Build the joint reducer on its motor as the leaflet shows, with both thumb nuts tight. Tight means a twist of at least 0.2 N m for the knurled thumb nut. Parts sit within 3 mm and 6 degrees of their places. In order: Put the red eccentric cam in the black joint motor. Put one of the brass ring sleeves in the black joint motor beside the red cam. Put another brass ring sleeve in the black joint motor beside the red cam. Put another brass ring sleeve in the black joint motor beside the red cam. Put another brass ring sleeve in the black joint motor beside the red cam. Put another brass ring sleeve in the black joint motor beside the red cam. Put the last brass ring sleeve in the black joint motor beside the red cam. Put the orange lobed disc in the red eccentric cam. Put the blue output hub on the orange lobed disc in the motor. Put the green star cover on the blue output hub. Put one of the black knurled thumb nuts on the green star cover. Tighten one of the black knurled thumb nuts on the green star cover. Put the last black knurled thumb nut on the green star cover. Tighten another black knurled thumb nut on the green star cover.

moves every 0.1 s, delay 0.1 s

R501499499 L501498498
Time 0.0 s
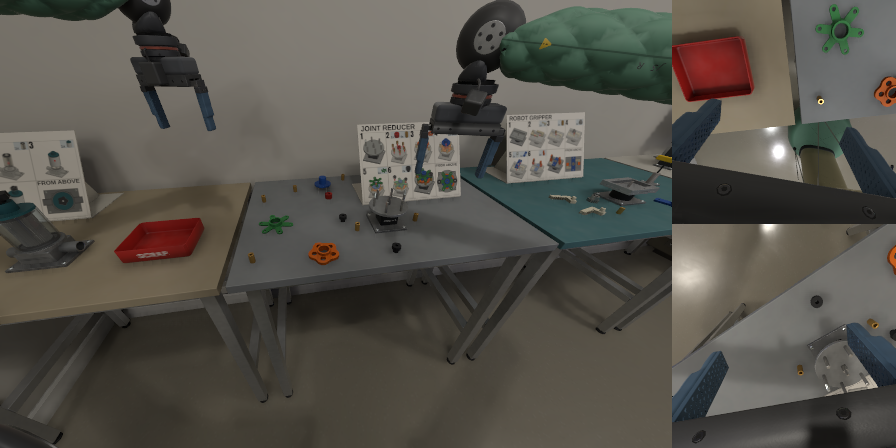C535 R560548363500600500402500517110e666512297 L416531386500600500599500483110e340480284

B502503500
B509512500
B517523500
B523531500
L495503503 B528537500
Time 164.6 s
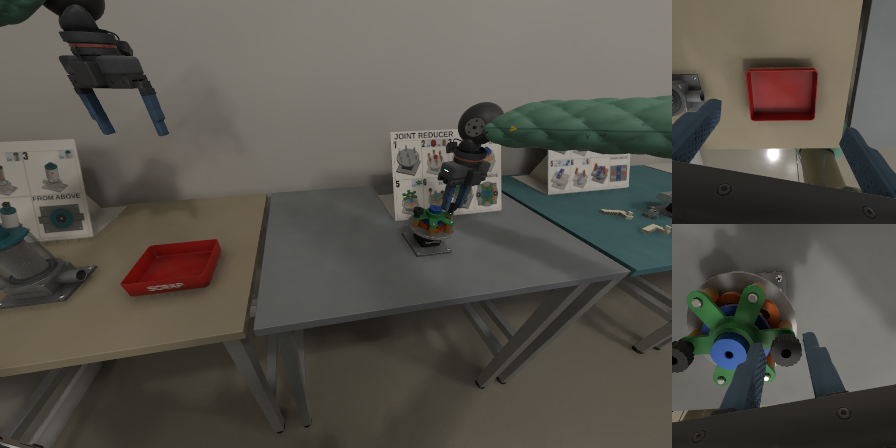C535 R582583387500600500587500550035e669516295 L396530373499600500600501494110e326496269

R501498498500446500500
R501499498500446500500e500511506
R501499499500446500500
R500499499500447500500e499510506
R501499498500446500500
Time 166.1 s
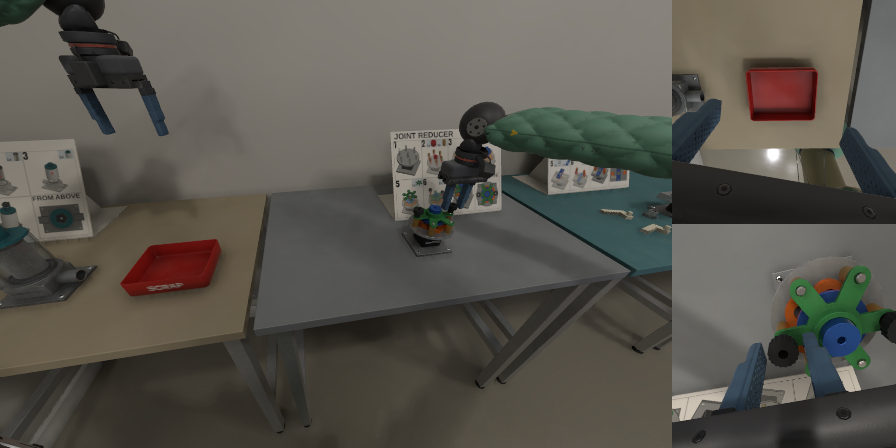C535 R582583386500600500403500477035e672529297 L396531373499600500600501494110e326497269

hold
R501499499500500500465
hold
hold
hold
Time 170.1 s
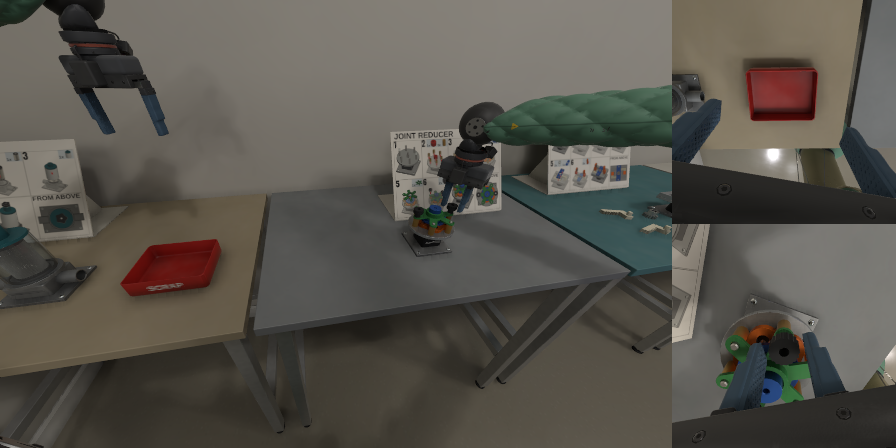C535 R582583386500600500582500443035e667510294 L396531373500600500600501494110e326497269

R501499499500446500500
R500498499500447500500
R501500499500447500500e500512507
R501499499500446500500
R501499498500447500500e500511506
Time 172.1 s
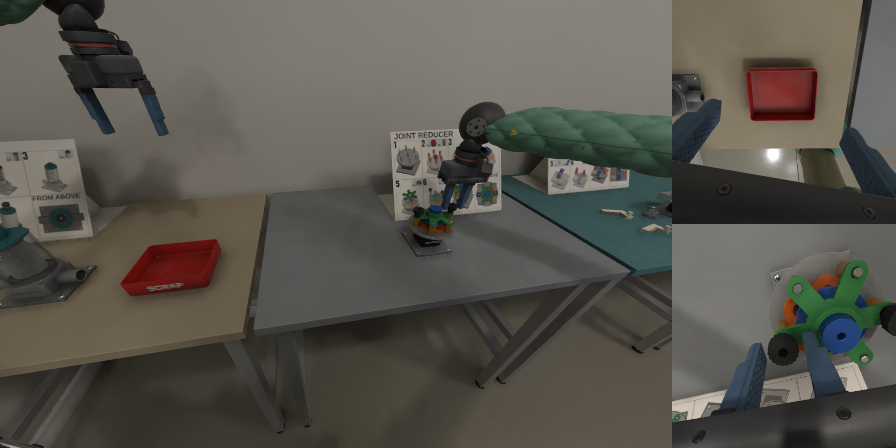C535 R582583386500600500403500477035e672529297 L396531373499600500600501494110e326497269

hold
hold
R500499499500500500465
hold
hold
hold
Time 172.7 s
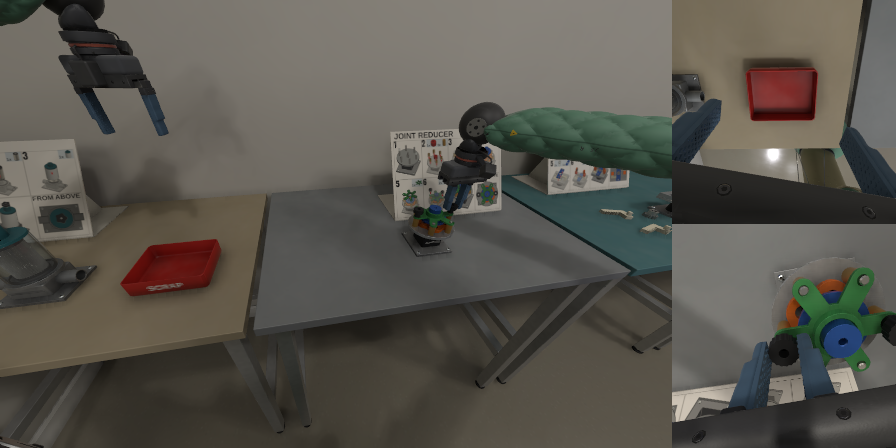C535 R582583386500600500403500477025e672529297 L396531373499600500600501494110e326497269

hold
hold
R500498499500512500500
R500498499500534500500e496495504
R500498499500549500500
R500499499500553500500e496493503
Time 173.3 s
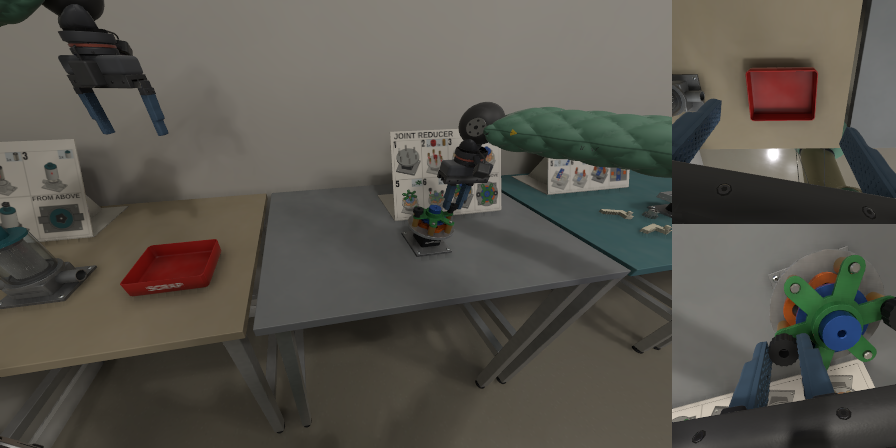C535 R582583386500600500401500510025e671528297 L396531373499600500600501494110e326497269

R500498499501555500500
R500498498501554500500e496493503
R500498499500554500500
R500498499500553501500e496493503
R500498499501554501500
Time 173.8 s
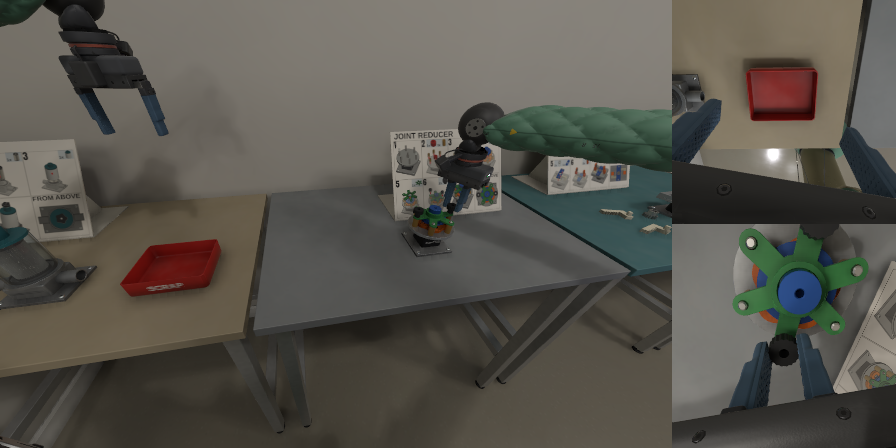C535 R582583386500600500467500594025e671523296 L396531373499600500600501494110e326497269

R500498499501554500500e495492503
R500498499501553500500
R500498499501553500500e496492502
R500498499501553500500
R500498499501554500500e495492503
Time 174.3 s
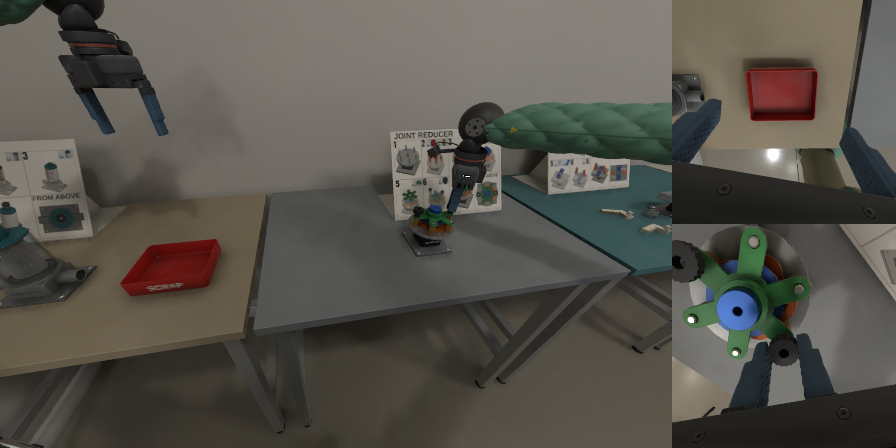C535 R582583386500600500556500583025e669518295 L396531373499600500600501494110e326497269

R500498499501553500500
R500499499501553500500e495490502
R500498498501554500500
R500498498501553500500e494491503
R500498498500554500500
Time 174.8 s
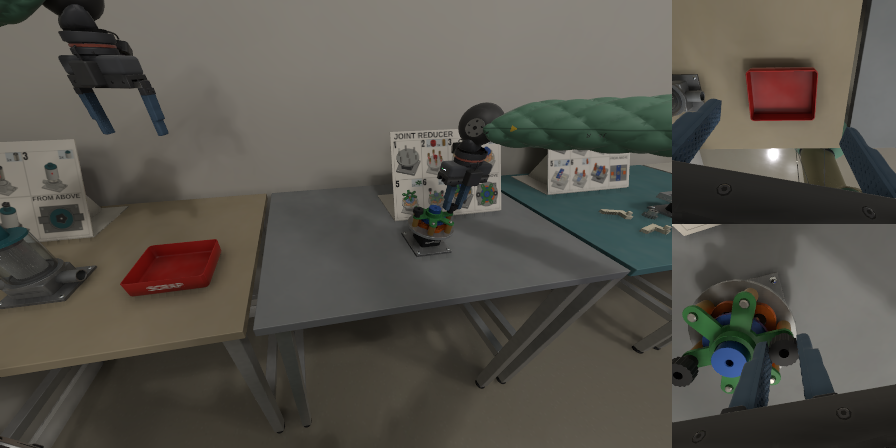C535 R582583386500600500600500496025e668512294 L396531373499600500600501494110e326497269

R500498499500554500500e493489503
R500498499500553500500
R500498499500554500500e493488503
R500498498501553500500
R500499498501553500500e492488503
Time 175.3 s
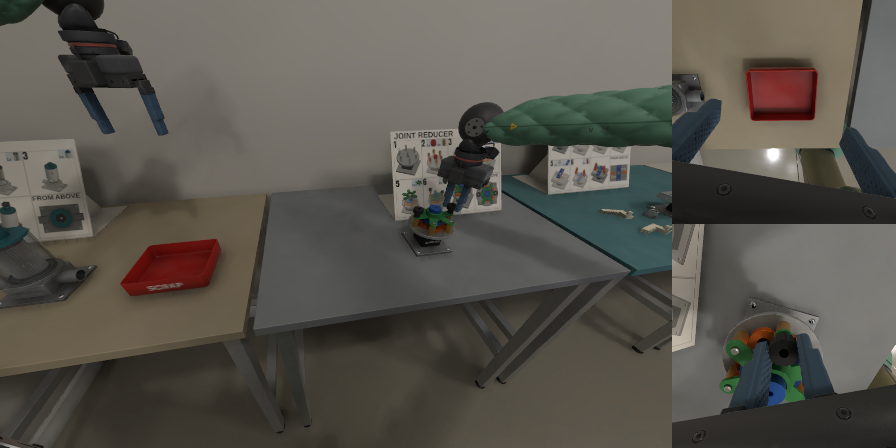C535 R582583387500600500547500412025e665506294 L396531373499600500600501494110e326497269

R500498498500541501510
R500498499500519501500
hold
hold
R500498499500500500500
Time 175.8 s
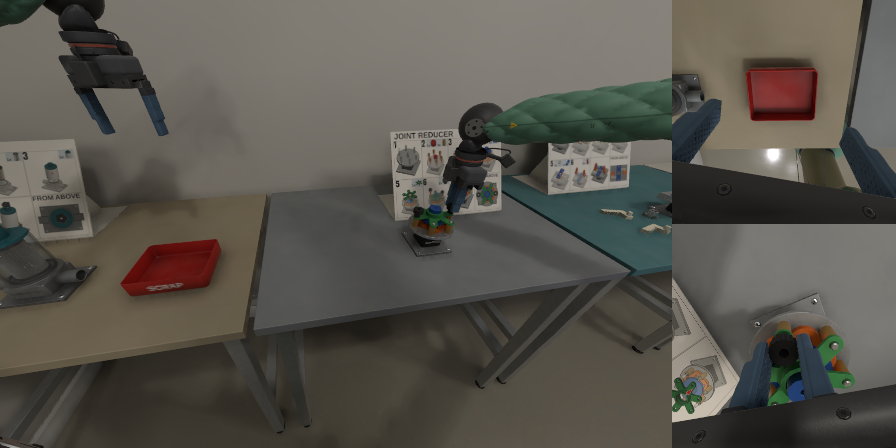C535 R582583386500600500501500400025e664503293 L396531373499600500600501494110e326497269

hold
hold
hold
R501500498500487500500
R501499498500466500500e501509505
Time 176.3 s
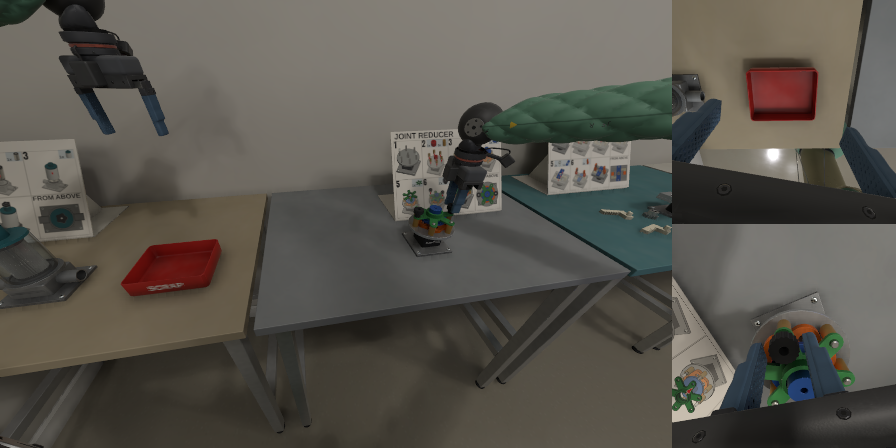C535 R582583387500600500504500400035e665504293 L396531373500600500600500494110e326496269

R501499499500452500500
R501499499500447500500
R501499499500446500500e503515506
R501498499500447501500
R500499498500446500500e502513506
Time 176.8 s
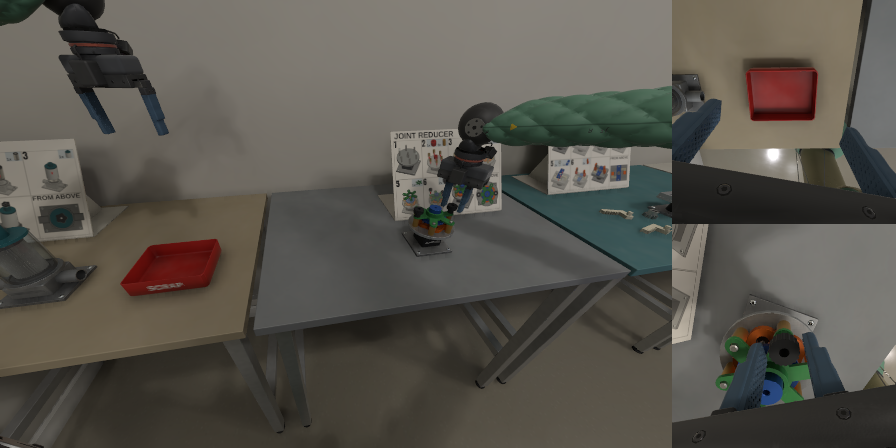C535 R582583387500600500588500452035e667510294 L396530373499600500600501494110e326496269

R501499498500446500500
R500499499500447500500e501512506
R501499499500447500500
R501499499500446500500e500511506
R501499499500448500500
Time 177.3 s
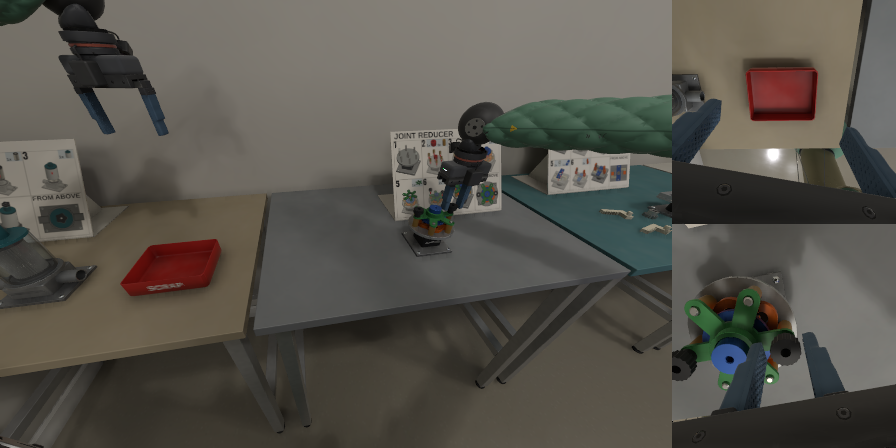C535 R582583386500600500591500542035e669516295 L396531373500600500600500494110e326496269

R501499498500447500500
R501499498500447500500e499509506
R500498499500446500500
R500498499500446500500
R501500499500446500500e499510506
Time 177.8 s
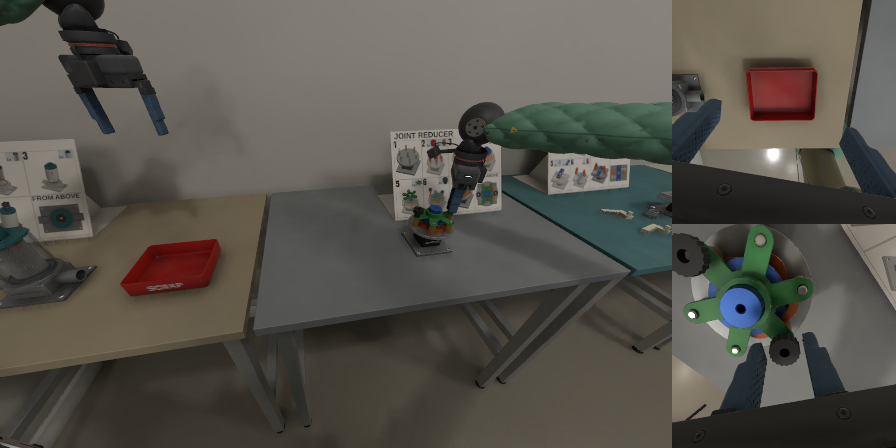C535 R582583386500600500501500600035e671522296 L396531373500600500600500494110e326497269

R501499499500447500500
R500499499500446500500
R500499499500447500500e499510506
R501498499500447500500
R501498498500447500500e498508506
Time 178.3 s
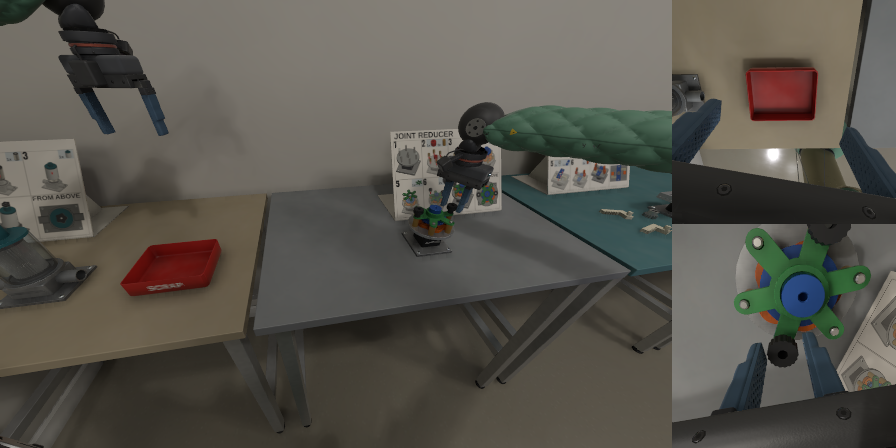C535 R582583387500600501421500561035e671526297 L396531373499600500600501494110e326496269

R501499498500446500500
R501499499500447500500e498508506
R501499499500459499500
R501499499500480499500
hold
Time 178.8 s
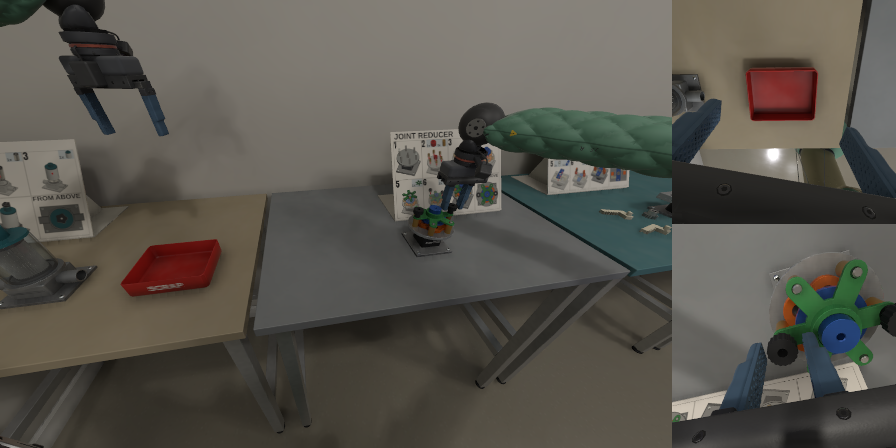C535 R582583386500600500402500478035e672529297 L396531373499600500600501494110e326497269

hold
hold
R501498499500500500465
hold
hold
hold
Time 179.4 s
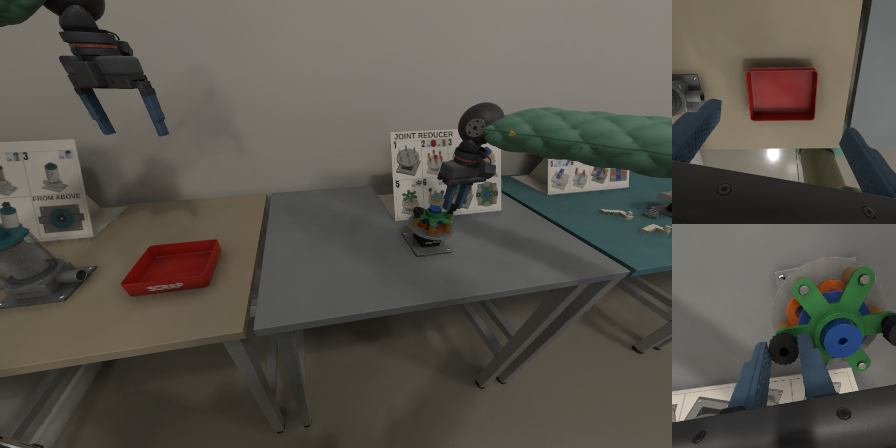C535 R582583387501600500403501476025e672529297 L396531373499600500600501494110e326497269

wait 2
R500499498500513501500
R499499498500535501500
R499499498500549501500e496494503
R499499498501553501500
R499499498501553501500
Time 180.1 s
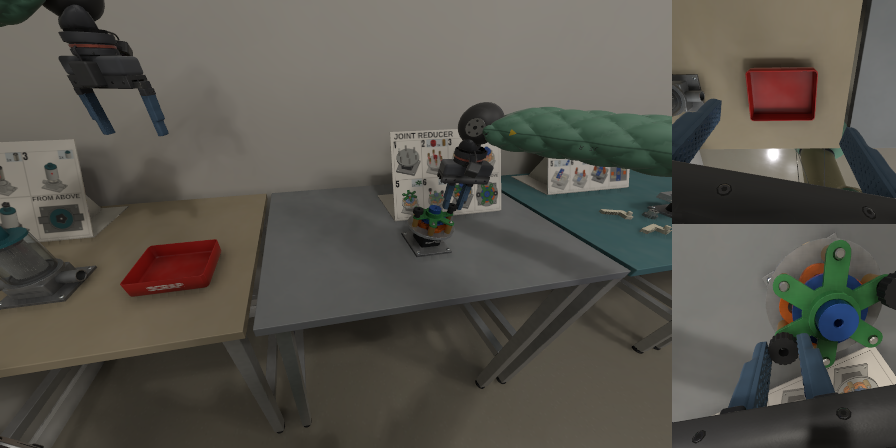C535 R582583387501600500405501531025e671526297 L396531373499600500600501494110e325497269

R499499498500553501500e496494503
R499499498500555501500
R499499498501555501500e496493503
R499499498501555501500
R499499499501555501500e496494503
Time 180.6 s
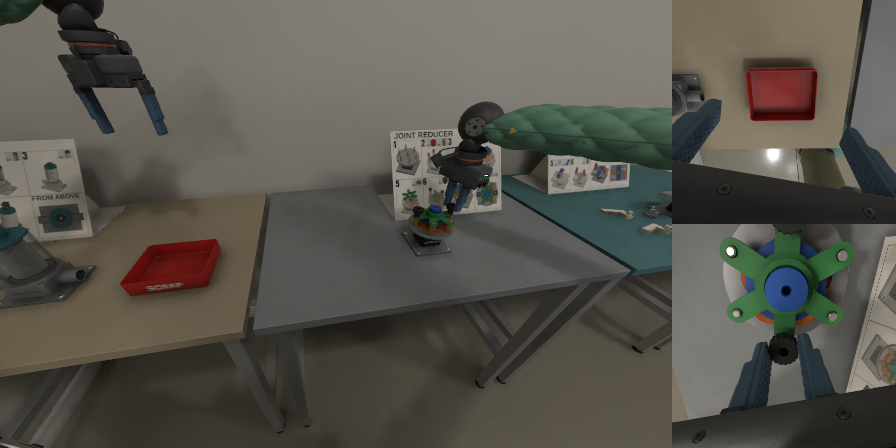C535 R582583386501600500477500597025e670522296 L396531373499600500600501494110e325497269

R499499499501553501500
R499499499501554501500e495492503
R499499499501554501500
R499499499501554501500e495492503
R499499499501555500500
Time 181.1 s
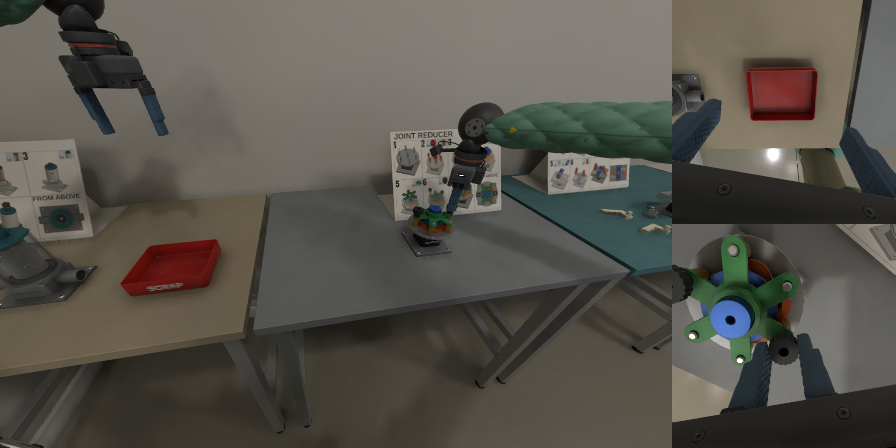C535 R582583386500600500572500570025e669517295 L396531373499600500600501494110e326497269

R499499499501554500500e494491503
R499499499501554500500
R499499499501553500500e494491503
R499499499501554500500
R500499499501554500500e493489503
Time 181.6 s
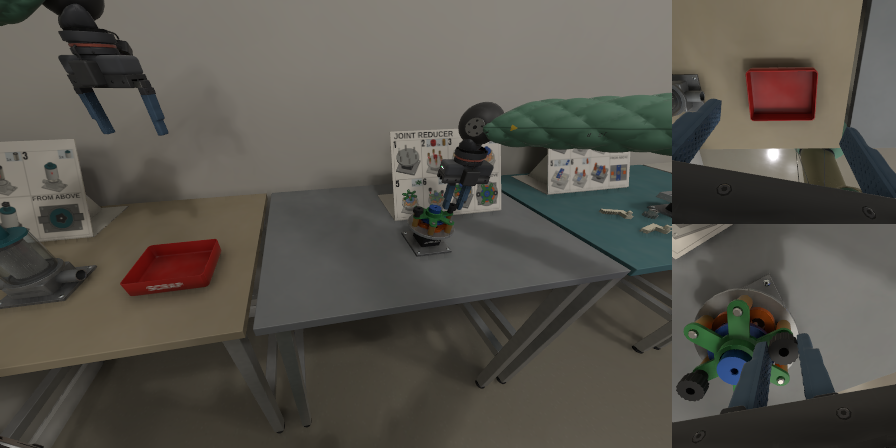C535 R582583386500600500597500475025e667511294 L396530373499600500600501494110e326497269

R500499499500555500500
R500499499500555500500e492489504
R500499499500554500500
R500499499501554500500e492488503
R500499499501541500510
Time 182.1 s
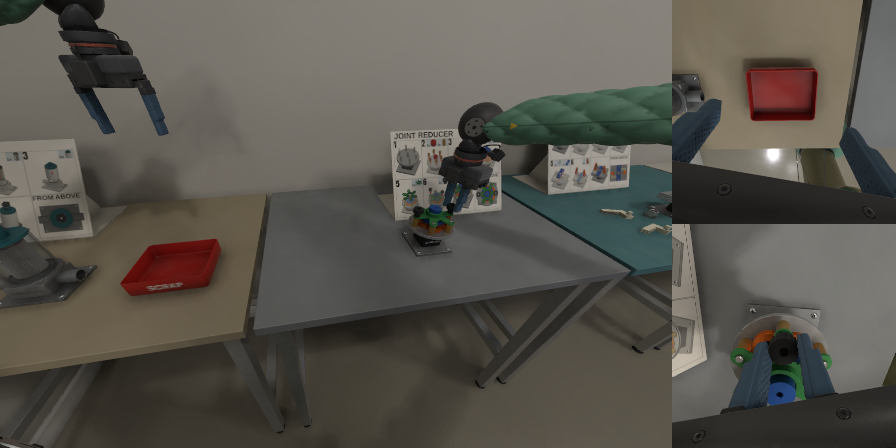C535 R582583387500600500529500404025e665504294 L396530373499600500600501494110e326496269

R500499499500520501500
R500499499500505501500
hold
R501498498501487500500
R501498498501466500500e500508506
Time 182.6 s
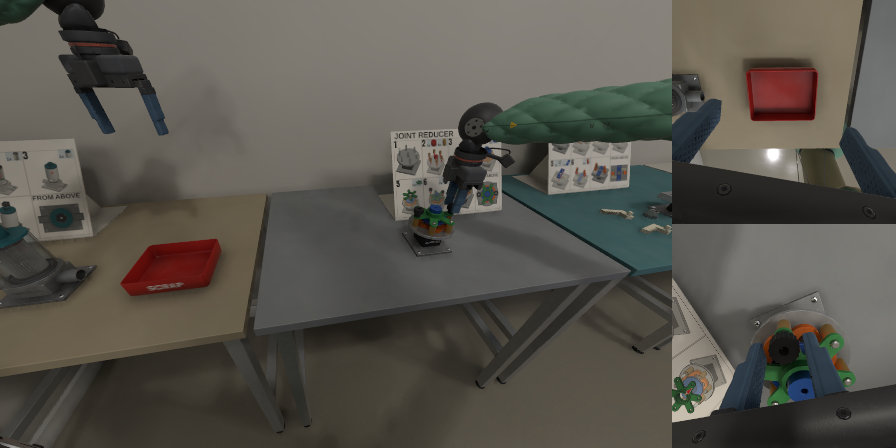C535 R582583386500600500509500400035e665504293 L396530373499600500600501494110e326496269

R501499499500452500500
R501500499500448500500
R501500499500446500500e502515507
R501499499500446500500
R500498498500446500500e501512506
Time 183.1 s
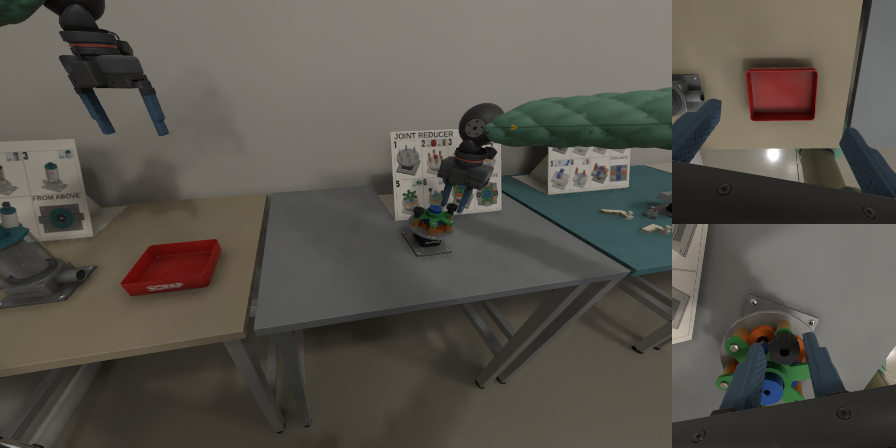C535 R582583387500600500582500443035e667511294 L396531373499600500600501494110e326496269

R500499498500446500500
R501499499500446500500e501512506
R501499499500446500500
R501499499500446500500
R501499499501447500500e501512505
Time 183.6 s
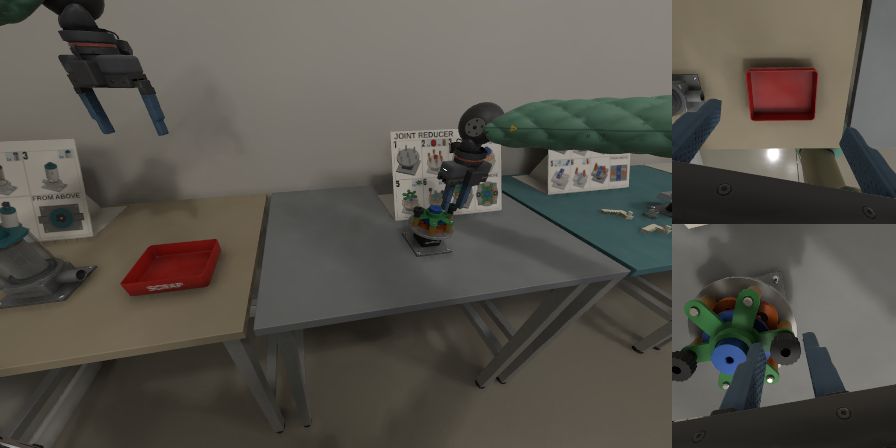C535 R582583386500600500591500541035e669517295 L396531373500600500600500494110e326496269

R501499498500447500500
R501498498500446500500e499509506
R501499499500447500500
R501499499500447500500e499510506
R500499499500447500500
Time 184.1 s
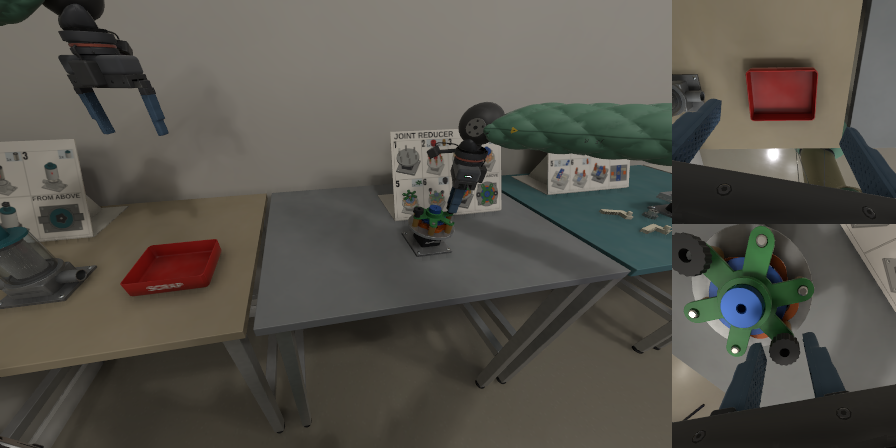C535 R582583386500600500512500599035e671522296 L396531373500600500600501494110e326497269

R500498499500446500500e499509506
R501499498500446500500
R501498499500447500500e499508505
R501500499500447500500
R501499499500447500500
